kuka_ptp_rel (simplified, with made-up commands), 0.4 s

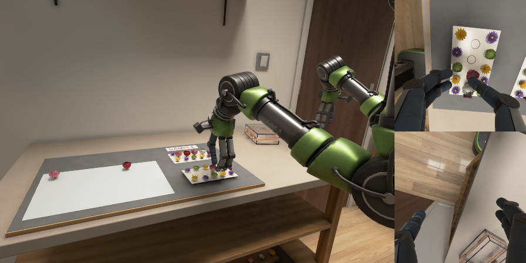R joints -5 16 106 -38 -103 -125, 559 -247 123, -1 0 -100, -42 91 0, 123, tips 0 -71 145, 12 70 146, -12 70 146. L joints 20 -12 128 11 -77 164, 419 321 63, 0 1 -100, 100 5 0, 27, tips 0 22 145, 12 -22 147, -12 -21 146. Torso joints 627. Base. Camera -140 607 337, 90 -35 -28, -35 -94 4

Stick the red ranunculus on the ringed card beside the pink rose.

R: GRIP(124.2)
L: PTP_REL {A1 1.60, A2 2.40, A3 0.29, A4 0.90, A5 -2.93, A6 -0.89}
L: GRIP(26.8)
